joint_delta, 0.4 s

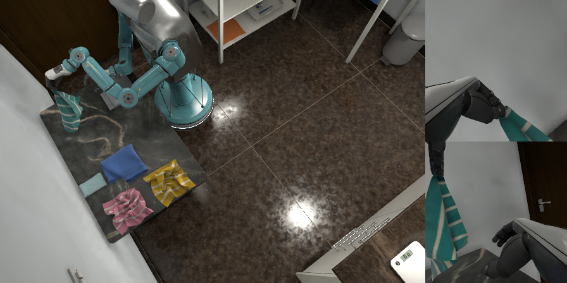R joints 27 6 -60 114 -64 -89 117, 514 -41 873, 86 22 -47, 43 -80 41, 49, tips 15 15 125, 21 79 126, 4 79 125. L joints 90 9 -49 96 15 -95 49, 655 40 1116, 50 -1 -87, -86 3 -50, 0, tips 15 -44 123, 21 -50 125, 4 -43 124. Torso joints 209. Base. Camera 483 1157 2409, -20 -31 -93, -81 59 -3

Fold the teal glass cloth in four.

R482465526491479478576501t500500500i500500500m500500500 L526450471462457448546500t505466480i497524487m502509494
